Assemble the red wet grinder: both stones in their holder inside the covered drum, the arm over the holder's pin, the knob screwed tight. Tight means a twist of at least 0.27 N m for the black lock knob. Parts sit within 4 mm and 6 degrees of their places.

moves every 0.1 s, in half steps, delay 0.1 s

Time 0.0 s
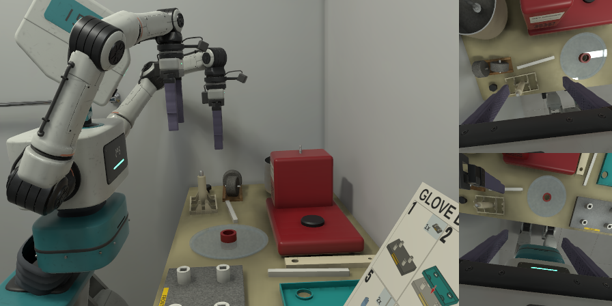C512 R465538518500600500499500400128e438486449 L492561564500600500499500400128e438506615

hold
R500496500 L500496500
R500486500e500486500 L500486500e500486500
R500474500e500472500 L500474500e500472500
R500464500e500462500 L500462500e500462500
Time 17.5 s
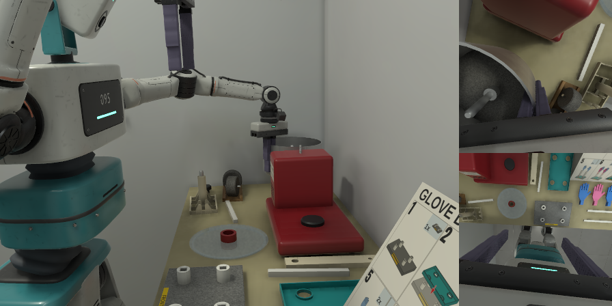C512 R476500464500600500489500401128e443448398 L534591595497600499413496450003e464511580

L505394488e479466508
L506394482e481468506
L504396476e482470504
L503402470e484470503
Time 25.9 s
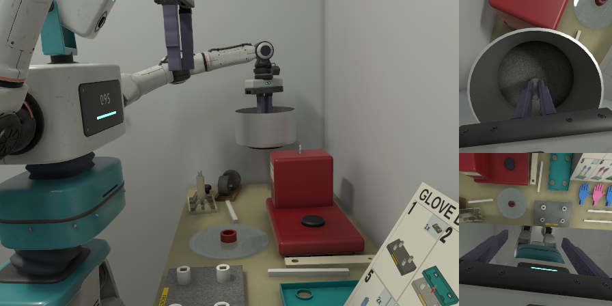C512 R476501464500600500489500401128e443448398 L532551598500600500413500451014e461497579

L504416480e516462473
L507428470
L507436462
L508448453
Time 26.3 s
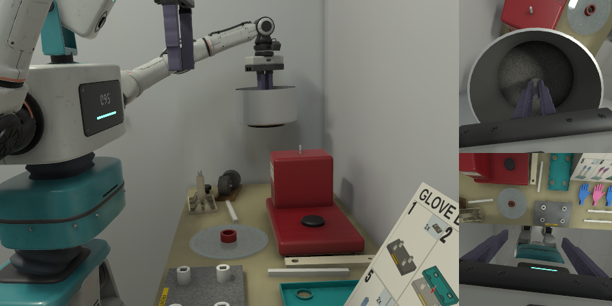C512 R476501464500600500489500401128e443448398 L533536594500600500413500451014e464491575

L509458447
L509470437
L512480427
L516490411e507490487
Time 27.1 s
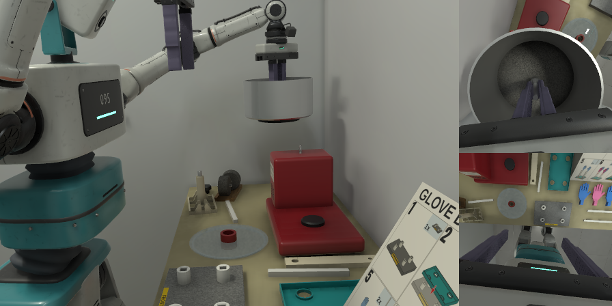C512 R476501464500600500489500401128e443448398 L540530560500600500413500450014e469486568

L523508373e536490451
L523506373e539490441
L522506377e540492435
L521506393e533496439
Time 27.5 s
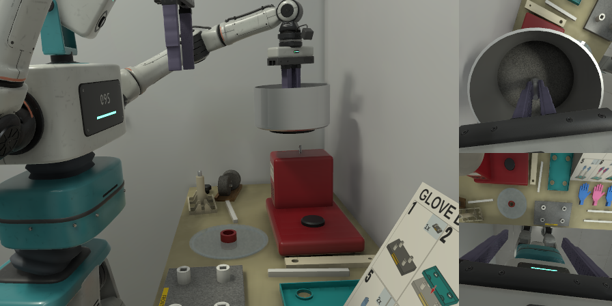C512 R476501464500600500489500401128e443448398 L546534528500600500413500451014e480484553

L518510411e527500446
L514516427e524506454
L511522441e519506463
L510532453e516510471
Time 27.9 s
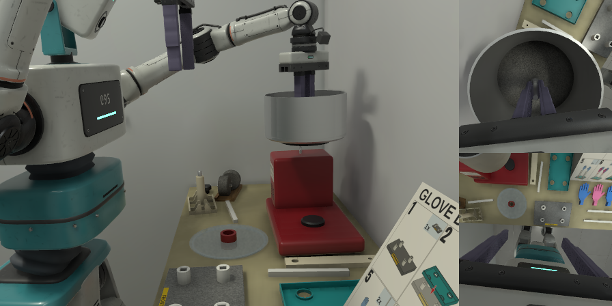C512 R476501463500600500489500401128e443448398 L551539509500600500413500451014e485486543

L509540461e514516479
L507550470e513520487
L504558482e510524497
L503566494e508528505
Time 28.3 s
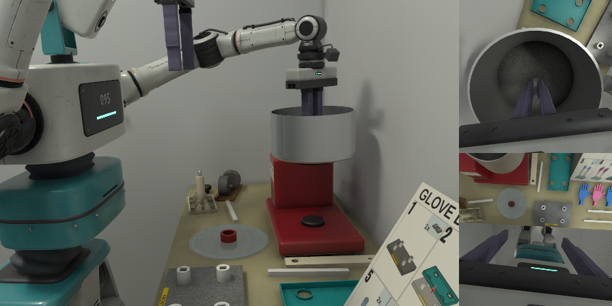C512 R476501463500600500489500401128e443448398 L553550501500600500413500451014e488489540

L502574504e507532511
L499586512e507536515
L498592518e505538516
L498578518e505536512
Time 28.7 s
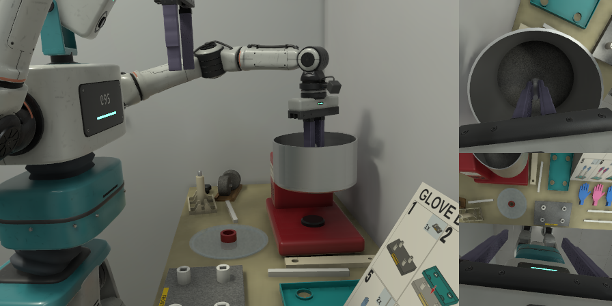C512 R476501463500600500489500401128e443449398 L553572502500600500413500451014e490499543

L499558514e503528508
L497534508e501518506
L498514504e502506500
L500498502e502500498
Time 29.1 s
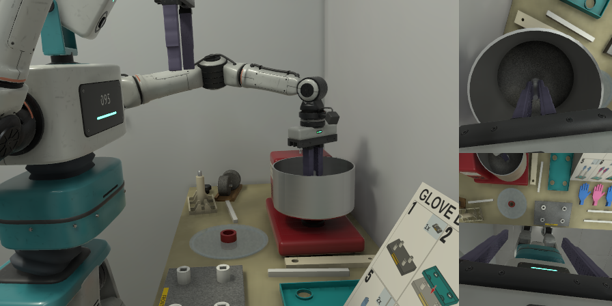C512 R476501463500600500489500401128e443448398 L553586505500600500413500451014e491504545

L498492500e500498500
Le500496500
hold
hold
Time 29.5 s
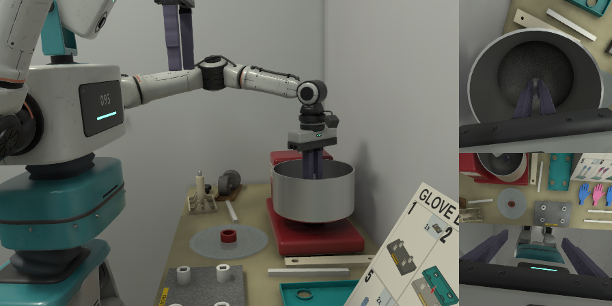C512 R476501463500600500489500401128e443448398 L553586505500600500413500451014e491504545

hold
L498492500
L498496500
L498502502
L500506502
L500506500
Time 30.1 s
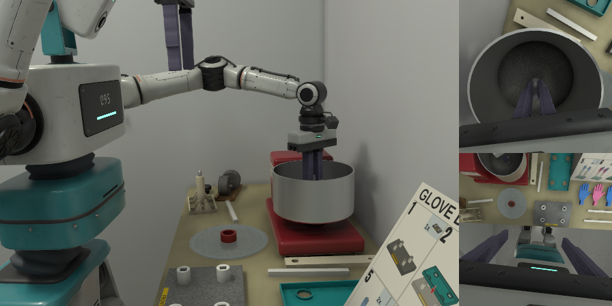C512 R476501463500600500489500401128e443448398 L553587505500600500413500451014e491505545

L498506498
L498506498
L498506500
L498506500
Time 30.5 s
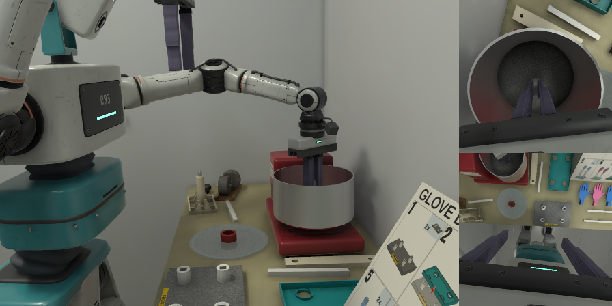C512 R476501463500600500489500401128e443448398 L553591506500600500413500451014e491507545

L498504500
L498500500
L500496500
hold
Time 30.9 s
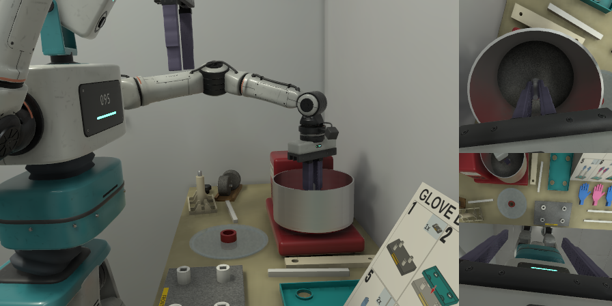C512 R476501463500600500489500401128e443448398 L553593506500600500413500451014e491508545

hold
L498492500
hold
L500492500
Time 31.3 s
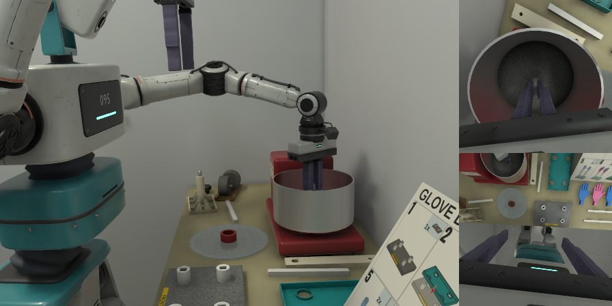C512 R476501463500600500489500401128e443448398 L553593506500600500413500451014e491508545

hold
L498490500
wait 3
L498498500500500500520
L500500500
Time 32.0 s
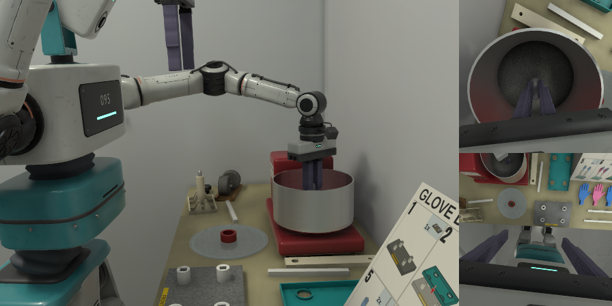C512 R476501463500600500489500401128e443448398 L553593506500600500413500451014e491508545

L500502500
hold
hold
hold
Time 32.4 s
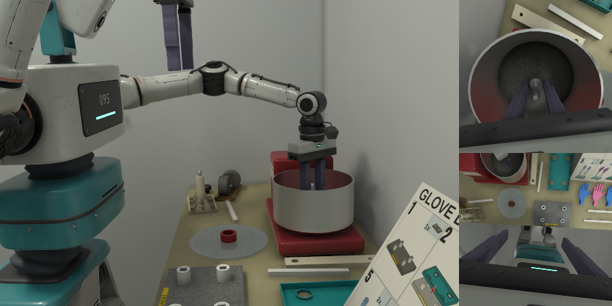C512 R476501463500600500489500401128e443448398 L553593506500600500413500451034e491508545

hold
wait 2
L500498500
L500496500
L500492500
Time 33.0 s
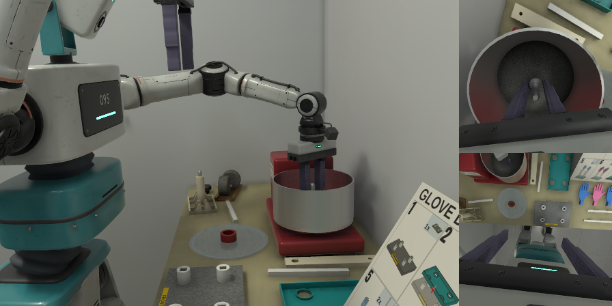C512 R476501463500600500489500401128e443448398 L553593506500600500413500451034e491508545

L500486500
L500470500
L500452500
L498432500
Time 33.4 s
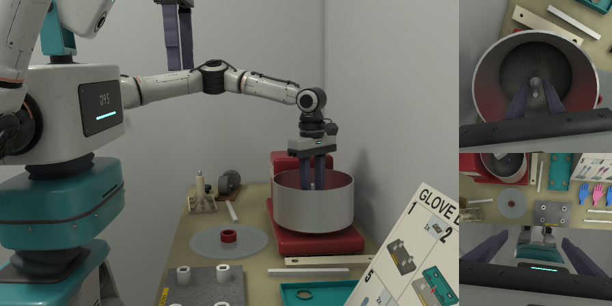C512 R476501463500600500489500401128e443448398 L553588506500600500413500451034e491506545

L498422500e492462501
L498432502e492464499
L494450505500500500525
L487462513
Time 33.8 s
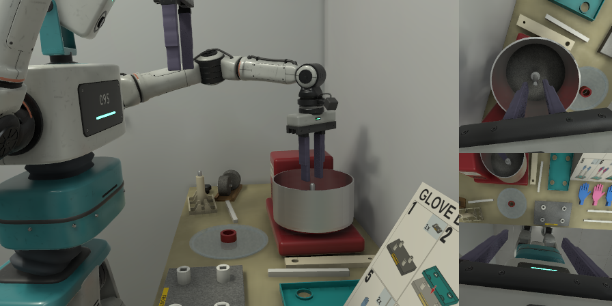C512 R476501463500600500489500401128e443448398 L553573506501600500413501451034e489499546

L478466522
L469470530
L461476539
L452482548
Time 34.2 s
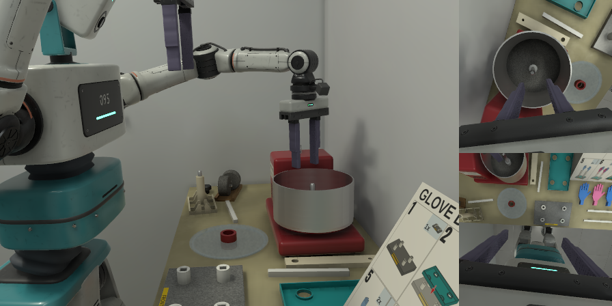C512 R476501463500600500489500401128e443448398 L548567510501600500413501451060e485496552

L445484556
L436486563e444496568
L430490568e436498569
L426494570
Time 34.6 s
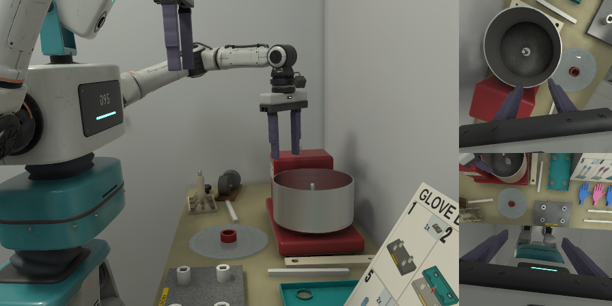C512 R476501463500600500489500401128e443448398 L534562524501600500413501451059e470495571

L423496574
L423498576
L423500576
L423502576
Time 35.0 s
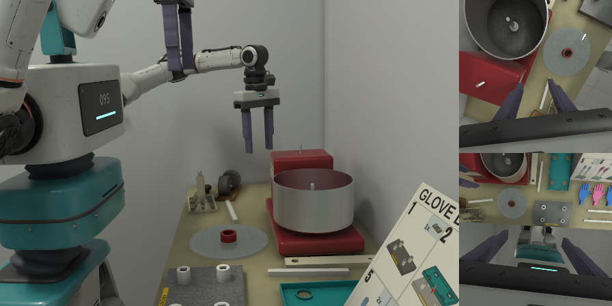C512 R476501463500600500489500401128e443448398 L519562539501600500413501451059e457500582

L425504576
L425506576
L425510576
L428514572
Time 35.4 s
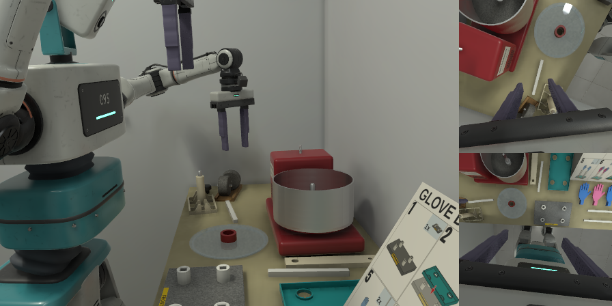C512 R476501463500600500489500401128e443448398 L502563555501600499413501451059e437512592

L430516568e425560506
L436518563e436558499
L445522556e440542495
L452526548e438520495
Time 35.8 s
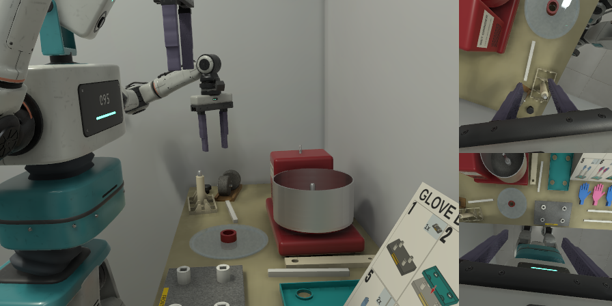C512 R476501463500600500489500401128e443449398 L487566570501600499413501451059e420526594

L456526544502500502500e446506493
L465528537e450502494
L471534530e458496492
L478538522e464494493
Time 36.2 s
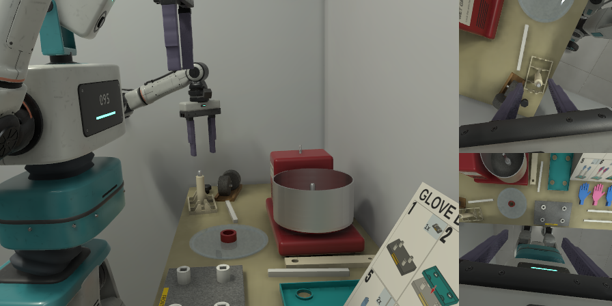C512 R476501463500600500489500401128e443449398 L476573581500600500413500451059e404529592

L485538515e468484495
L491534509e480488496
L496524504e488490499
L500512500e496494500
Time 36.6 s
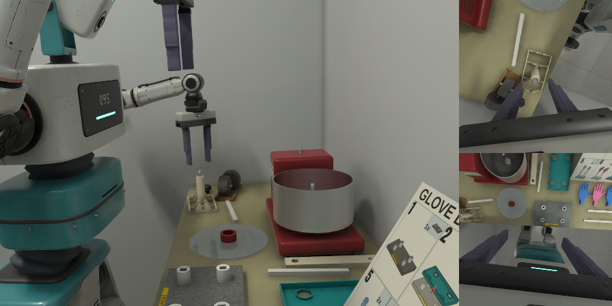C512 R476500463500600500489500401128e443448398 L473580584500600500413500451059e400527591

hold
hold
hold
hold
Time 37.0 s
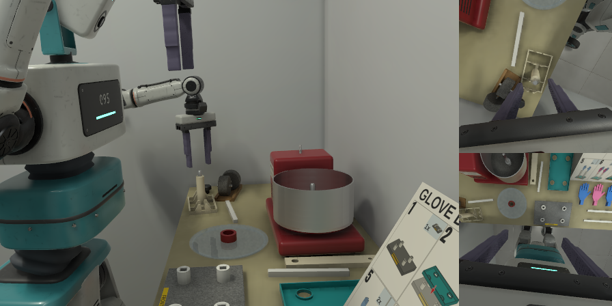C512 R476501463500600500489500401128e443448398 L473582584500600500413500451059e399526591

hold
L500500502
L502502502
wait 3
L500510500
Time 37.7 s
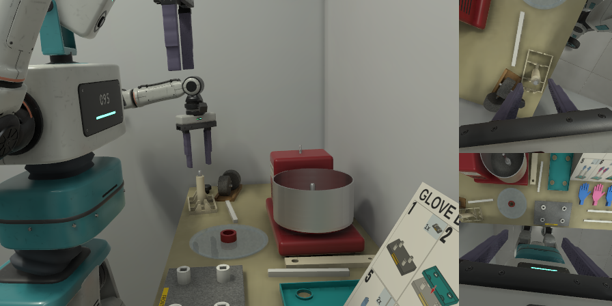C512 R476500463500600500489500401128e443448398 L474582584500600500413500451059e399526591

L500522500
L500540500
L500556500
L500562500
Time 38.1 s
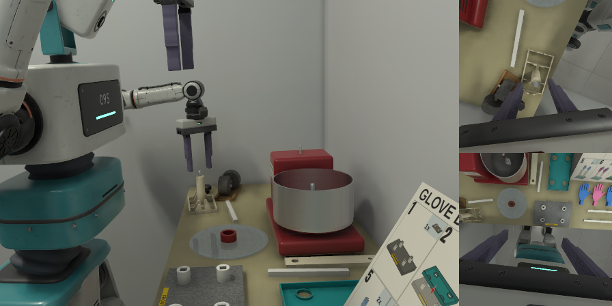C512 R476500463500600500489500401128e443448398 L474589584500600500413500451059e399525591

L500558500e498502500
L500546500e500504500
L500532500e500502500
L500520500e502500500
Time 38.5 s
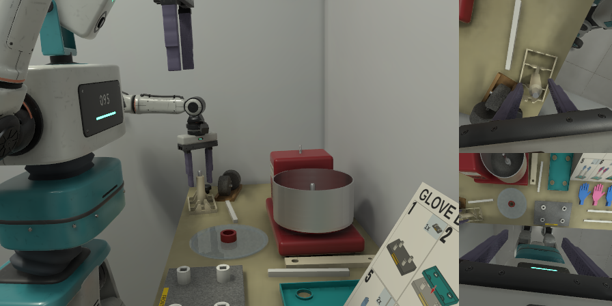C512 R476501463500600500489500401128e443449398 L473601584500600500413500451059e399526591

L502510500500500500460e502504500
L500504500500500500460e500502500
L500502500500500500460
L500500500500500500460
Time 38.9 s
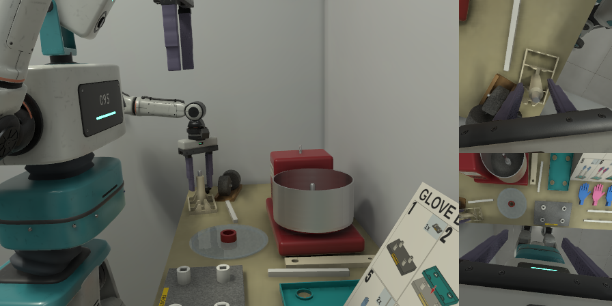C512 R476501463500600500489500401128e443448398 L474603584500600500413500451047e399526591

L500500500500500500473
hold
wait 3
L500492500
L500482500
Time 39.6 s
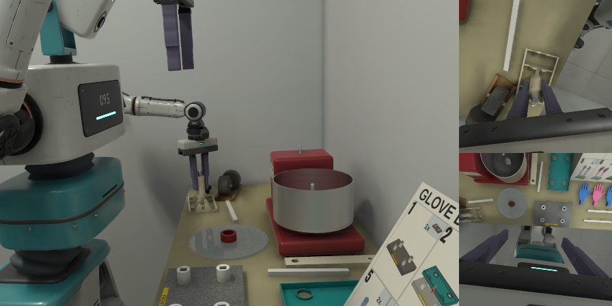C512 R476501463500600500489500401128e443448398 L474602584500600500413500451027e399526591

L500460500
L500438500
L502420498e502504500
L504412496e508502503
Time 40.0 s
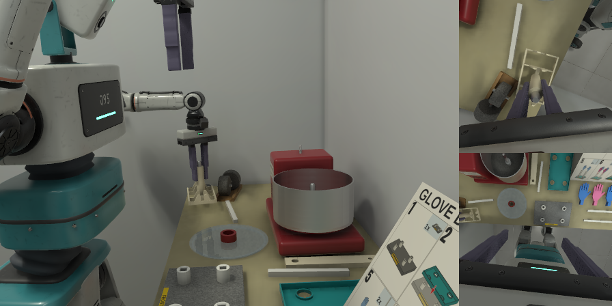C512 R476500463500600500489500401128e443448398 L473592584500600500413500451027e399525591

L511416489e526500506
L520424478e539492509
L533430469500502500500e551474512
L544436460500504500500e561468513
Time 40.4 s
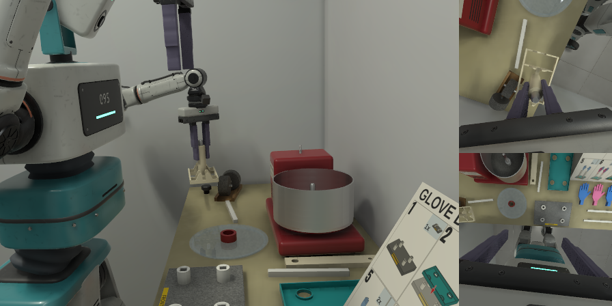C512 R476500463500600500489500401128e443448398 L478572579500600500413500451027e406523593

L553438448
L559438441500502500500
L562438437500504500500
L564438435
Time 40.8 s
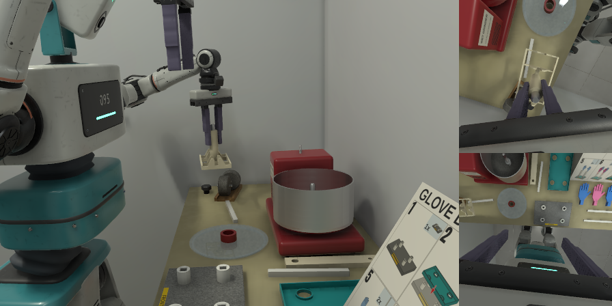C512 R476500463500600500489500401128e443448398 L489560569500600500412500453027e421518594

L566440435500502498500
L566442435500504498500
L568452434e589458467
L572462430500502500500
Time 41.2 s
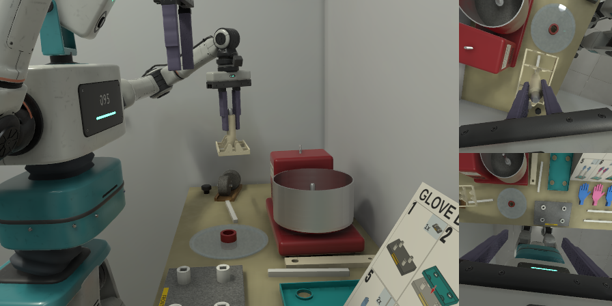C512 R476501463500600500489500401128e443448398 L506546552500600500410500456027e448509588

L574474428500504498500
L575488426
L577496424498502498500
L579498422498504498500
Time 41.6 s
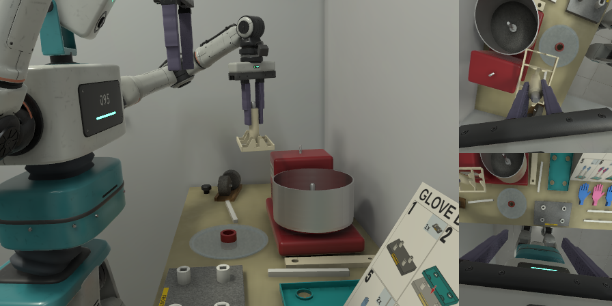C512 R476500463500600500489500401128e443448398 L520542538500600500410500457027e462503580

L579500422500504498500
L577500424e565476423
L572502430500502498500
L566502437500504498500
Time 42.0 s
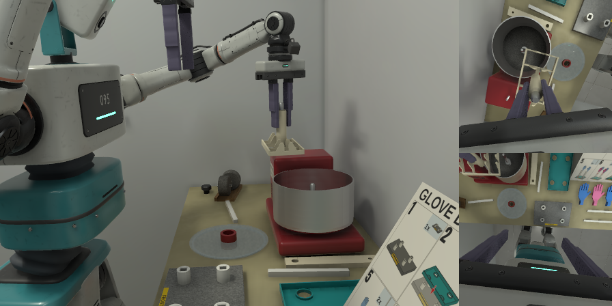C512 R476501463500600500489500401128e443448398 L538542520499600500409500459027e478499564

L555514448
L546524458500502498500
L537536467
L528544474500502498500
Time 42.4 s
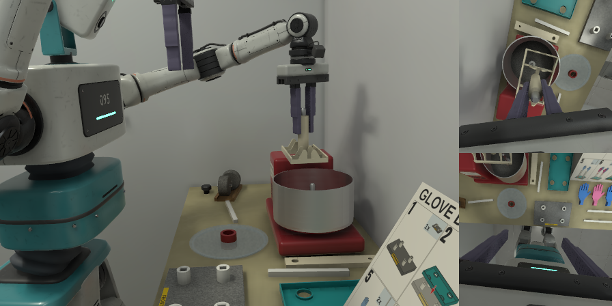C512 R476501463500600500489500401128e443448398 L550548508500600500408500461027e489499547

L519552484
L511554491
L504542496
L502524500
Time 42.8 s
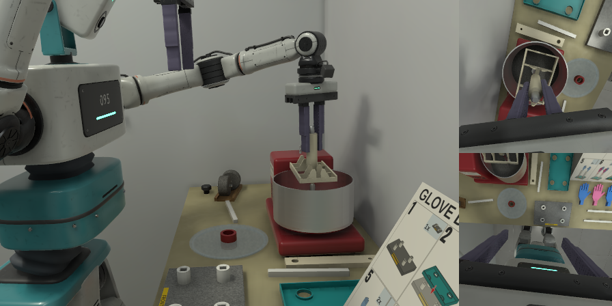C512 R476501463500600500489500401128e443448398 L553559505500600501408501462027e490505545

L500510500
hold
hold
hold
L500502500498502500500
